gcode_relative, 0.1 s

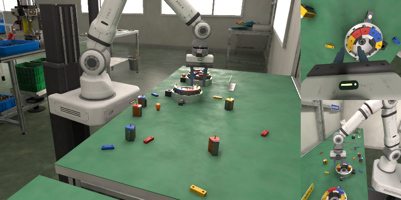R 449 218 72, 0 0 -100, -90 -43 0, 40. Base. Camera 848 -796 389, -50 79 -35, 84 54 1

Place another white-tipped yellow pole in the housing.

G91 G1 X9.4 Y-2.7 Z2.4 A0.0 B0.0 C3.3 S40.4
